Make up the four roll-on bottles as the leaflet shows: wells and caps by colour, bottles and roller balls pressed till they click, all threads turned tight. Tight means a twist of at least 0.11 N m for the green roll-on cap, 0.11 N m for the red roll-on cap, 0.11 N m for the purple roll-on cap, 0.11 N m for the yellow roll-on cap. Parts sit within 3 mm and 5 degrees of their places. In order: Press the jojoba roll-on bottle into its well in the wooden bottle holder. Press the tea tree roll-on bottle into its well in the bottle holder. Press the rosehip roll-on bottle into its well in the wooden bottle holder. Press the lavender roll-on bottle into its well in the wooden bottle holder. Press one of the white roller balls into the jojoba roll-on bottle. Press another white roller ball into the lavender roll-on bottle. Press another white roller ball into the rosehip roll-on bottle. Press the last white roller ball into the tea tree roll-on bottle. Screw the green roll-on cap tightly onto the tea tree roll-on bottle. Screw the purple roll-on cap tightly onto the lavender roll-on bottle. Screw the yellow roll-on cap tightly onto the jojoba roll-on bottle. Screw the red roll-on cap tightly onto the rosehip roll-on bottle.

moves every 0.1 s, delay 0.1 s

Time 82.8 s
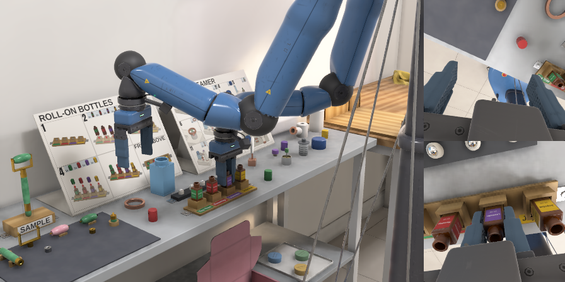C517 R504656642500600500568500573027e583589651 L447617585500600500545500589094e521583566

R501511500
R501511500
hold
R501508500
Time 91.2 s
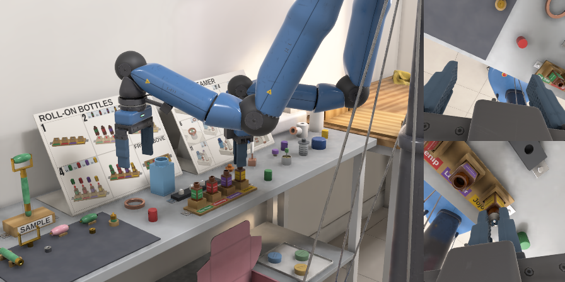C517 R515646653500600500471500596014e595591653 L447617585500600500545500589094e521584566

R500499500
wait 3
R500499500500500500524
hold
hold
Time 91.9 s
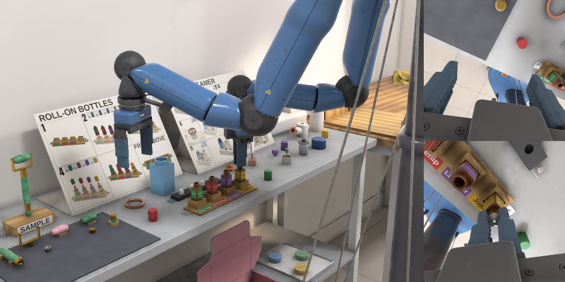C517 R515646653500600500471500596014e595591653 L447617585500600500545500589094e521584566

hold
hold
hold
R500499500
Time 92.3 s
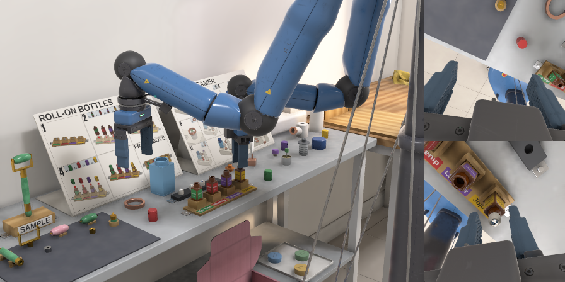C517 R515646653500600500471500596038e595591653 L447617585500600500545500589094e521584566

R500493500
R500485500
R499478500500497500500
R496474500500493500500
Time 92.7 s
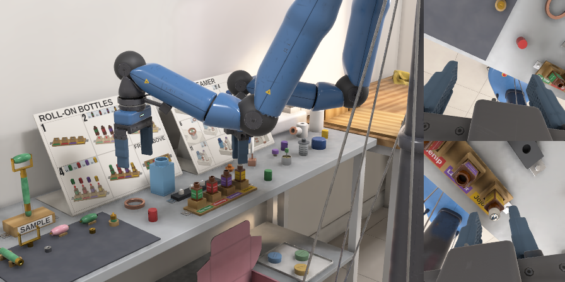C517 R515640653500600500469500595038e595591653 L447617585500600500545500589094e521584566

R487478500500485499500
R477487501500476499500
R467500503500467500500
R459513503500461500500
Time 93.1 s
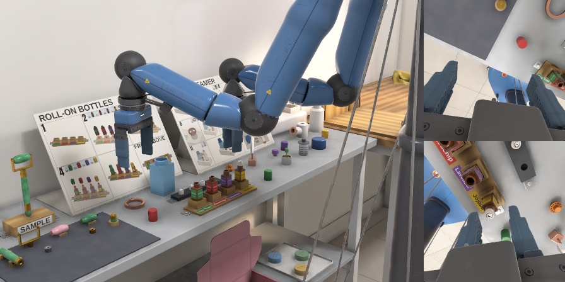C517 R506635654500600500439500579038e584589653 L447617585500600500545500589094e521584566

R458528503500458500500
R463539503500459501500
R473540503500468501500
R482534502500478501500
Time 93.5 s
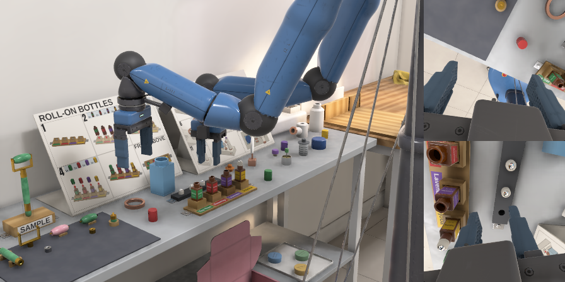C517 R490649655501600500406501533038e569584654 L447617585500600500545500589094e521584566

R491525501500488501500
R497516500500495501500
R500507500
R501502500
